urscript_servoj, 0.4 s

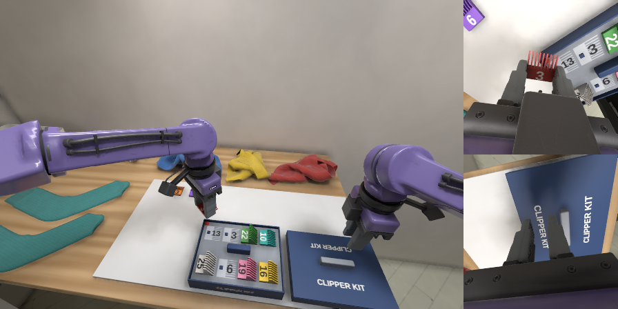R joints 126 80 70 128 -33 -123 12, 380 -300 92, 0 0 -100, -98 20 0, 23. L joints 128 18 60 92 -27 -91 31, 490 42 96, 0 0 -100, -83 -56 0, 40. Torso joints 549. Base. Camera 137 -6 520, 80 -5 -59, -6 -100 0
servoj([2.1967, 1.3921, 1.2300, 2.2333, -0.5725, -2.1402, 0.2087]) # right
rq_move(194) # right
servoj([2.2355, 0.3197, 1.0554, 1.6034, -0.4651, -1.5879, 0.5368]) # left
rq_move(147) # left
set_torso([0.549])
set_base([0.000, 0.000, 0.0000])

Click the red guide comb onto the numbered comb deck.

servoj([2.1956, 1.3918, 1.2296, 2.2335, -0.5746, -2.1382, 0.2077]) # right
servoj([2.1166, 0.2681, 1.2507, 1.6701, -0.5516, -1.6522, 0.0525]) # left
rq_move(161) # left
set_base([0.000, 0.000, -0.0003])
